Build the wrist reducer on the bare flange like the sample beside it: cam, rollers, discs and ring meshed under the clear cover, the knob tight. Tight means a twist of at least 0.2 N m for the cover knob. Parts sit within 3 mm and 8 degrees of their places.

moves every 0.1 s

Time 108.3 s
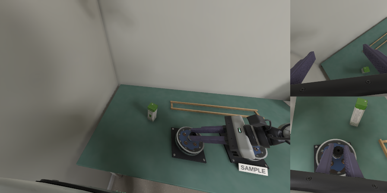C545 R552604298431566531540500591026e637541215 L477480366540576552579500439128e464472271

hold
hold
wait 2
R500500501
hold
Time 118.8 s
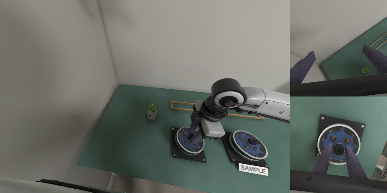C545 R553609297500600500498500400035e621541263 L477480366540576552579500439128e464472271

R500500500500446500500
R500501500500445500500
R500501500500445500500
R500500500500445500500e499496501
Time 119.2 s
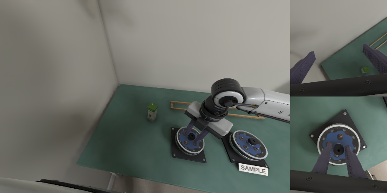C545 R553609297500600500572500430035e621542264 L477480366540576552579500439128e464472271

R500500500500445500500
R500500500501445500500
R500500500501444500500
R500499500500444500500
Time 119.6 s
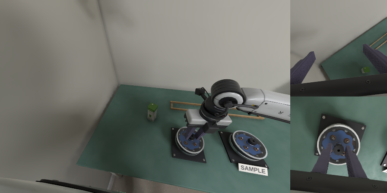C545 R553610297500600500600500506035e621541264 L477480366540576552579500439128e464472271

R500499500500445500500e499495501
R500500500500445500500
R500500500500445500500
R500500500500445500500
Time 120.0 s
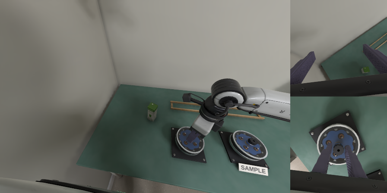C545 R553609297500600500562500578035e621539264 L477480366540576552579500439128e464472271

R500500500500445500500
R500500499500445500500
R500500500500445500500e500497500
R500500500500445500500
